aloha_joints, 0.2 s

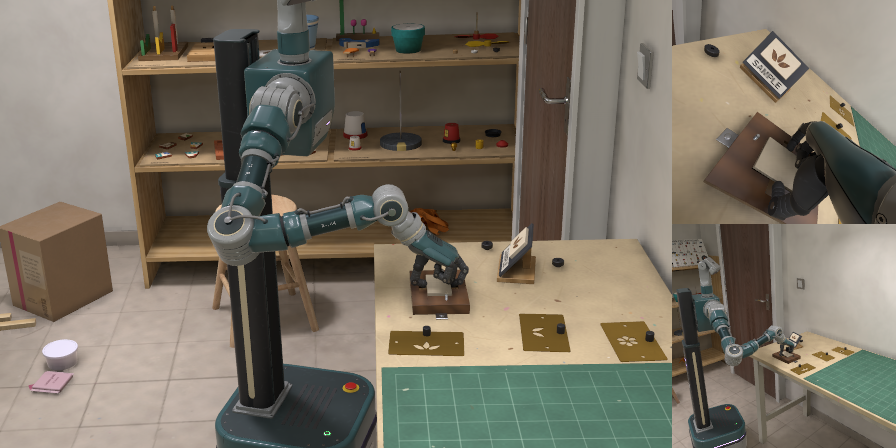R joints -4 59 3 116 57 -66 6, 463 -322 21, -2 0 -100, 97 26 -2, 30, tips 15 16 110, 16 77 110, 6 45 64, -10 43 57, -22 41 52. Torso joints 640. Base. Camera 820 -2098 960, -28 87 -40, 95 29 -4
[-0.069, 1.030, 0.048, 2.021, 0.999, -1.148, 0.110, 0.32, 0.015, 0.016, 0.110, 0.016, 0.077, 0.110, 0.006, 0.045, 0.064, -0.010, 0.043, 0.057, -0.022, 0.041, 0.052, 0.640, 0.000, 0.000, 0.000]

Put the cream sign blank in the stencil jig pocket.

[-0.044, 1.031, 0.018, 2.009, 0.995, -1.168, 0.113, 0.28, 0.016, 0.018, 0.109, 0.015, 0.076, 0.110, 0.006, 0.045, 0.064, -0.010, 0.043, 0.057, -0.021, 0.041, 0.052, 0.640, 0.000, 0.000, 0.000]
